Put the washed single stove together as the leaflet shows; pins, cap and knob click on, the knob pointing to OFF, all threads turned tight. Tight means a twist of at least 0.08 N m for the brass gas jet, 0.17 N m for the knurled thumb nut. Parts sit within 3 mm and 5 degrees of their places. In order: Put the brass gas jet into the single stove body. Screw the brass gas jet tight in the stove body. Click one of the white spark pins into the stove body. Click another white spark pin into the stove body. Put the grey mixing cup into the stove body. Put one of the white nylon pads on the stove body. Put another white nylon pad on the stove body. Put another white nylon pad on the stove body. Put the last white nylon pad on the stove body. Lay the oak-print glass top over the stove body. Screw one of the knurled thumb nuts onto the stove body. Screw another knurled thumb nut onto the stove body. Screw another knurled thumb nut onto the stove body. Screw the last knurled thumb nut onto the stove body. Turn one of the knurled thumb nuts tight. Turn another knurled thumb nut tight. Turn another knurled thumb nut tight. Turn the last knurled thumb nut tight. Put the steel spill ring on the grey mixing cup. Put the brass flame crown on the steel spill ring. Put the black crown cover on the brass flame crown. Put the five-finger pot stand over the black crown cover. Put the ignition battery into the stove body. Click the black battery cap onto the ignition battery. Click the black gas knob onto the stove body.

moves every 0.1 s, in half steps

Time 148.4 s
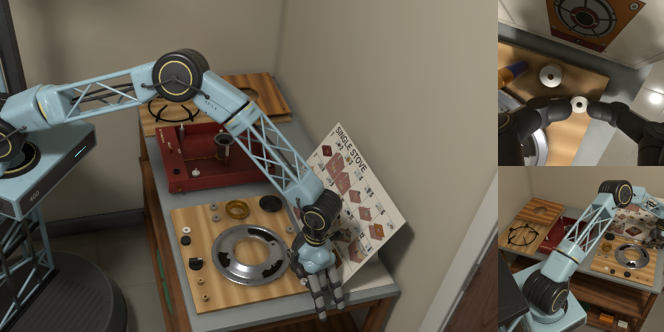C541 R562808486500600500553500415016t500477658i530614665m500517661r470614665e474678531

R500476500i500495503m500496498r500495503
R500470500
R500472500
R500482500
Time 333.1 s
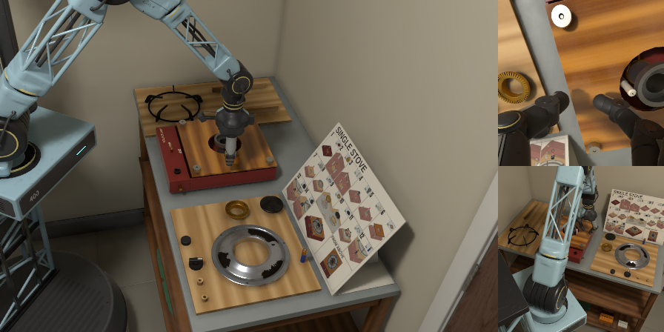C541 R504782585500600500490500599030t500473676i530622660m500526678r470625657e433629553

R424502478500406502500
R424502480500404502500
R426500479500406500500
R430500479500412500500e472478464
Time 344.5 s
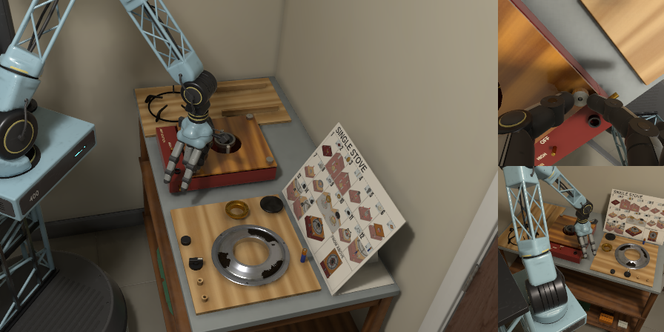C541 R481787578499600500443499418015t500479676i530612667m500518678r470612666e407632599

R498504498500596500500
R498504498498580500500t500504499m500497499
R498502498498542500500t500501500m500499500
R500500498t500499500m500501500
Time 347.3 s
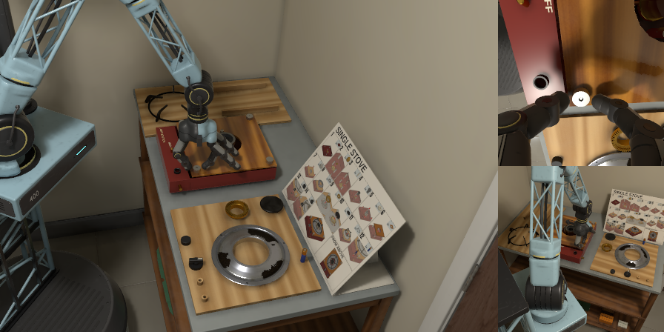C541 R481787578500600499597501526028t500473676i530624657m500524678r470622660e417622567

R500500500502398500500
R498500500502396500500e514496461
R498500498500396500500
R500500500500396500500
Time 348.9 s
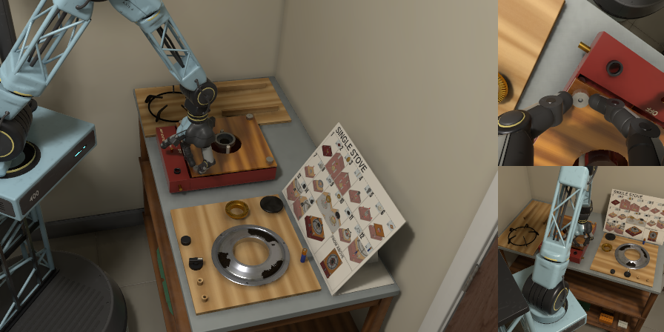C541 R481788578500600500437500578020t500477676i530624657m500520678r470624657e426622545

R500500500500604500500t500511496i500493506m500485494r500493506e483496547
R500500500500604500500i500492506m500487495r500492506
R500500500500604500500t500505499i500492506m500493498r500492506
R500500498500604500500i500493505m500495498r500493505
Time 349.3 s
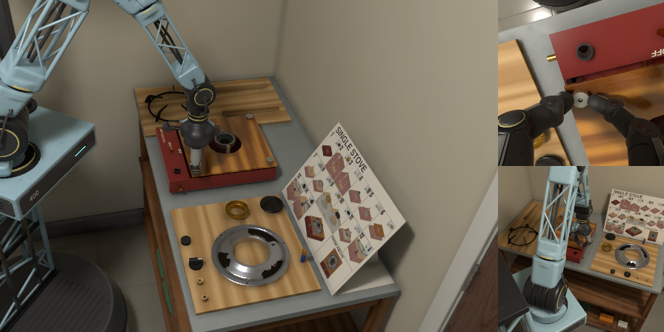C541 R481788578499600500512500599017t500479676i530616663m500519677r470616663e423622554

R500502498500604500500m500494498
R502502500500602500500i500497503r500497503
R502502500498602500500e485504547
R500502498498604500500
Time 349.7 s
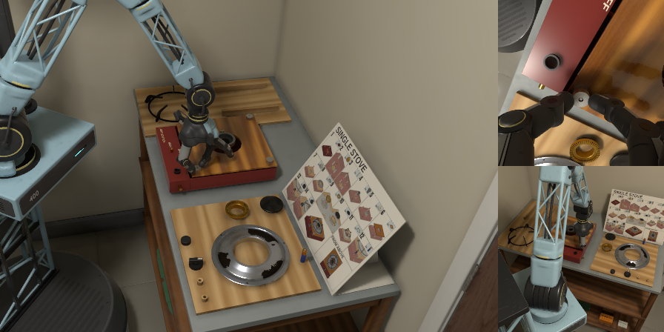C541 R481788578499600500579500561018t500479676i530612667m500520678r470612667e420622563

R500502498500604500500
R500502498500604500500t500504498i500501499r500501499e485506547
R500502498498602500500
R500502498498602500500
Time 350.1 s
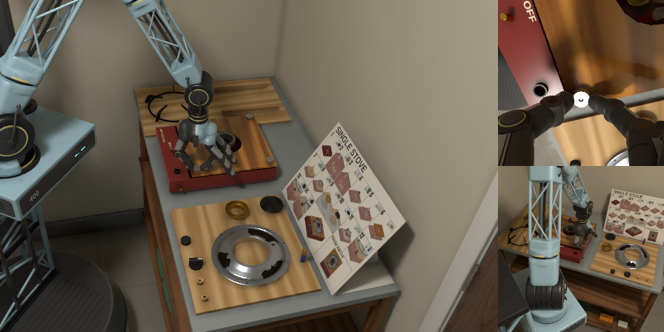C541 R481788578499600500599501486017t500479676i530612667m500519678r470612667e416623572

R499502496500604500500
R498502498500604500500
R498502498498602500500
R498502498498602500500e482518555
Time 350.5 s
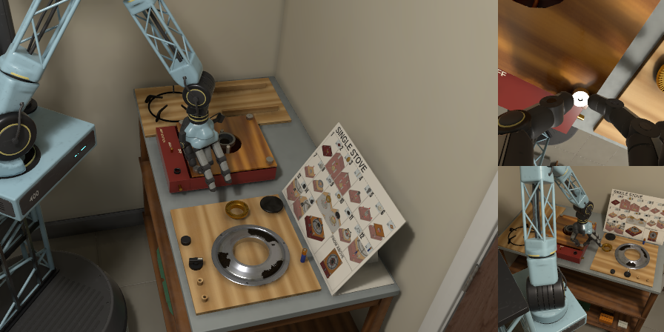C541 R481788578499600500560501420017t500479675i530612667m500519677r470613667e413625581

R498502498500600500500
R498504498500598500500
R498502498498598500500
R498502500498598500500e483526559
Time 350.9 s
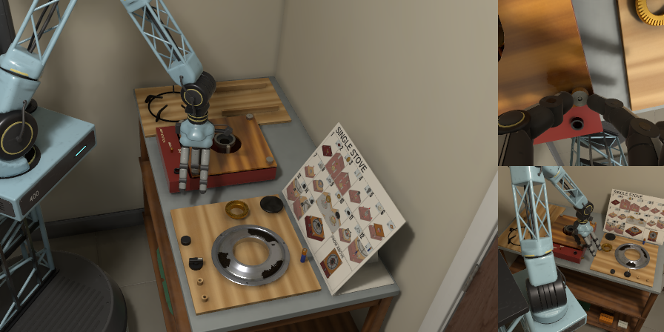C541 R481788577500600500488500401016t500478676i530613667m500517677r470613667e409629592

R498504500498596500500
R500504498500594500500
R500504498500594500500
R500504498498594500500t500504499m500497499e484536555
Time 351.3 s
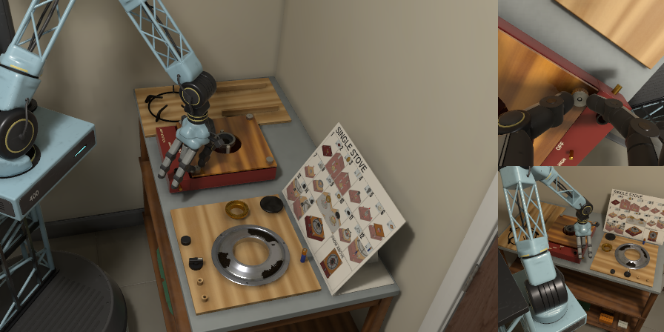C541 R481788578500600501424500435015t500479675i530613667m500517677r470613667e406634603

R498502500498566502500t500502500m500499500
R498500500500526502500t500499500m500501500
R500500498500504500500
R498500498t500498500m500501500
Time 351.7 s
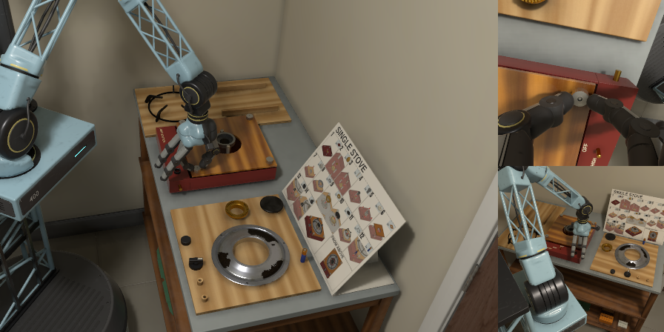C541 R481787578500600500408500460016t500478675i530613667m500518677r470613667e404638608

Rt500498500m500502500
Rt500497500m500503500
Rt500496500m500503500
hold
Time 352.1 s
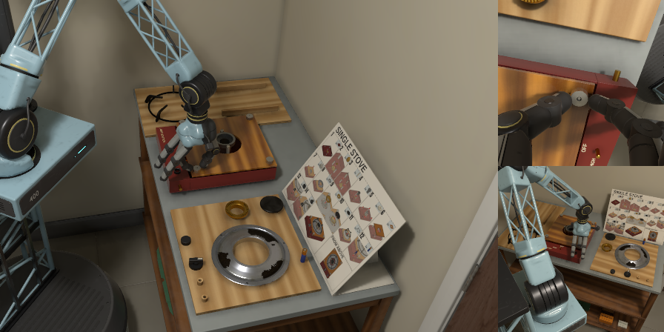C541 R481787578500600500408500460022t500475675i530613667m500520677r470613667e404637608

R502500500500478500500t500499500i500503498m500502500r500503498
R502500500500440500500t500499500i500507495m500503500r500507495
R502500498500414500500i500509493m500503501r500509493e516476459
R502500498500404500500i500508494r500508494
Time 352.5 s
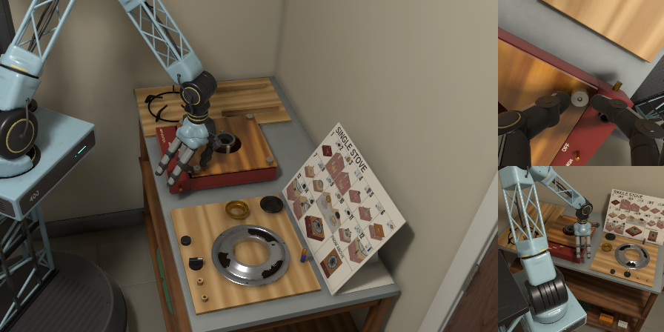C541 R481788577500600500431500428026t500474675i530618662m500523677r470619662e406634602

R500500500500402500500i500505495r500505495
R500498500500404500500i500503497r500503497
R500498500500404500500i500503497r500503497
R500500500500402500500r500503497e517482453
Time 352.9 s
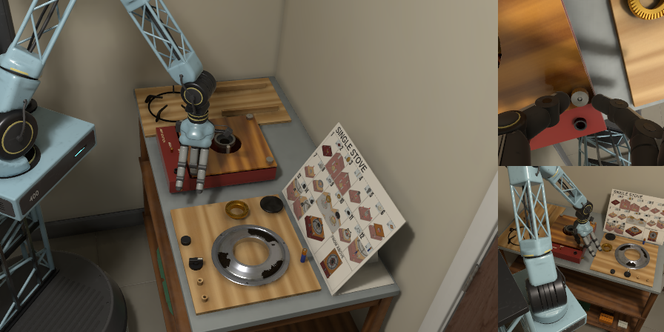C541 R481788578500600499498499400027t500473675i530620661m500524678r470621661e409629591

R502500500502402502500
R500500498500400502500r500503497
R500498498500400500500r500503497
R500498500502400500500r500503497e514488457
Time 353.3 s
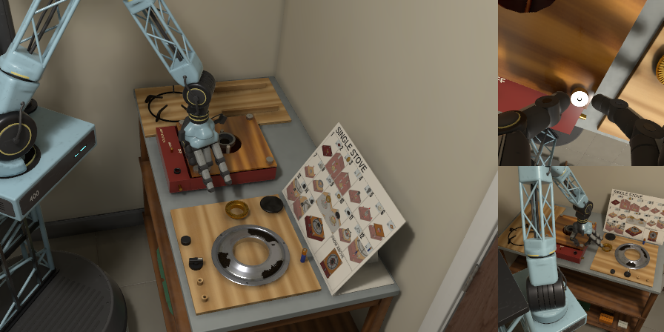C541 R481788578500600499568500427028t500473675i530622659m500524678r470619662e413625581

R500500500502400500500
R500500500500400500500r500503497
R500500500500400500500r500503497
R500498500500398502500r500503497
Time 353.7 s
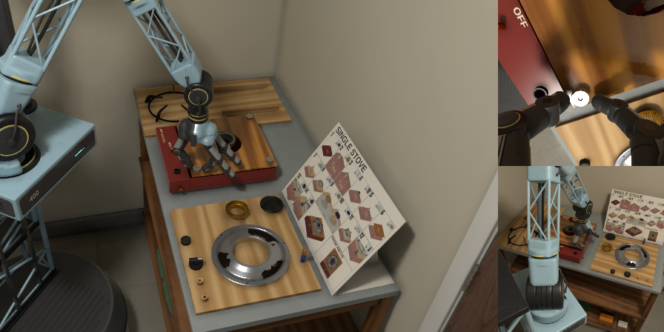C541 R481788578500600500600500495028t500473675i530622659m500524678r470617664e416623572

R500498500500398502500r500504496
R500500500502398500500r500506495
R500500500502396500500r500506495
R498500500500396500500e513498464
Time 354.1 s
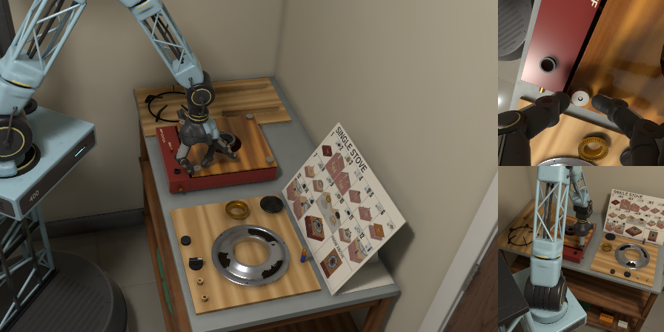C541 R482788578500600500574500568028t500473675i530622659m500524678r470617663e420622562

R498500500500396500500r500505496
R498500500500394500500r500505496
R500500498500394500500r500505496
R500500500500396502500r500504496e514502461
